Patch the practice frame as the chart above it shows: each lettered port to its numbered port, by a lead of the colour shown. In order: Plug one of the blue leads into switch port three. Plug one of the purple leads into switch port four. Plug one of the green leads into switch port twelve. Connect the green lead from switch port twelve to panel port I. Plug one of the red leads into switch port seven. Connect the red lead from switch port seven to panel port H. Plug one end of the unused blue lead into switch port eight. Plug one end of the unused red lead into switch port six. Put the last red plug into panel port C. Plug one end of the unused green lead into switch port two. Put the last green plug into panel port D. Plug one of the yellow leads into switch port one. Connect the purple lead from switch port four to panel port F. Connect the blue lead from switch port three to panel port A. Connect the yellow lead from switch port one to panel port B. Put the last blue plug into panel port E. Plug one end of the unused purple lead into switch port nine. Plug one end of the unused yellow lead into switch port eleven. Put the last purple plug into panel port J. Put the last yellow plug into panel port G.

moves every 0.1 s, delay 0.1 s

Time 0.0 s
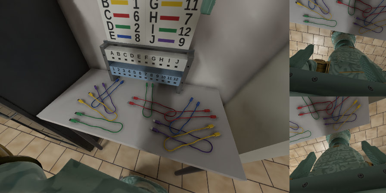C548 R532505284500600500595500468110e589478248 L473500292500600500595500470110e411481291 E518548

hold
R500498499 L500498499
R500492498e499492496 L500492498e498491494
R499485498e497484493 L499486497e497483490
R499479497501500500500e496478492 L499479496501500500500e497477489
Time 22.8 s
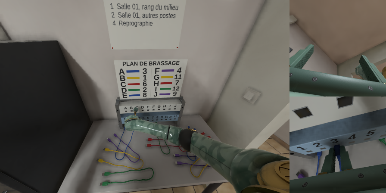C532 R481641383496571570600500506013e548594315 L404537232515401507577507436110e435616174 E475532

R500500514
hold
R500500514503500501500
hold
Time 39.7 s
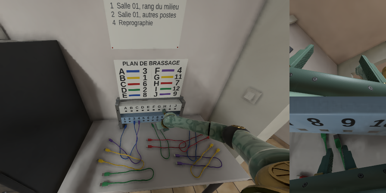C532 R530655382482587547594500535024e591585311 L404537232515401507577507436110e435616173 E475532

R499500505500496499500
hold
R500500500500500500500
hold
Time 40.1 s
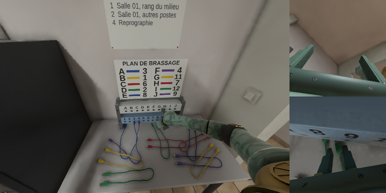C532 R530655384481587546592500539024e590584311 L404537232515401507577507436110e435616173 E475532

R501500500
R500501501501500501500
R500504501503499501500
R499505502503499501500
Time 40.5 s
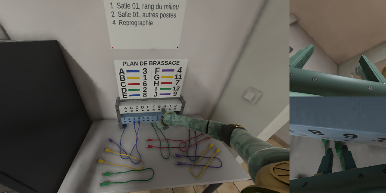C532 R530656385480586547592500539024e590585311 L404537232515401507577507436110e435616173 E475532

R499505502503500501500
R499504502503500502500
R499505501503500502500
R499504502503500501500
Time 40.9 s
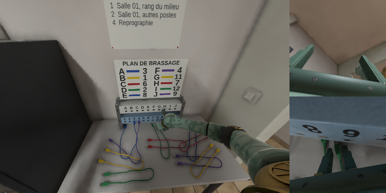C532 R529658386478584550592500540024e590587310 L404537232515401507577507436110e435616173 E475532

R499504502503500501500
R500505501503500501500
R500505500
hold
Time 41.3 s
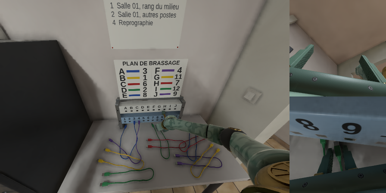C532 R529660386477581553592500540024e589588309 L404537232515401507577507436110e435616173 E475532

hold
R500500500500500500476
hold
hold
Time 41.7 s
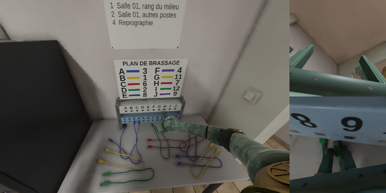C532 R529661386477581554592500540013e589588309 L404537232515401507577507436110e435616173 E475532

hold
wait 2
R500492491500501500500
R501483482500502500500
R505471476500505500500
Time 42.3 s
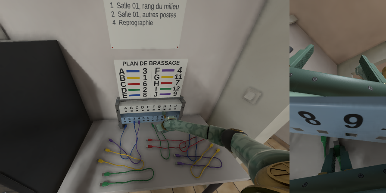C532 R529658384477581554592500539013e590588308 L404537232515401507577507436110e435616173 E475532

R508462472500507501500
R517464467500509501500e531478490
R527472465500509500500
R538481469500509500500
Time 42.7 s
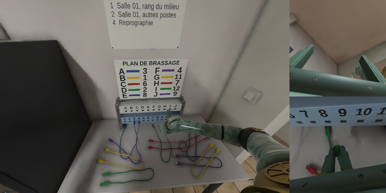C532 R536643370483580557596500527013e606579303 L404537232515401507577507436110e435616173 E475532

R546488478500509500500
R549492497500509500500
R547494516500509500500
R536498532500509500500
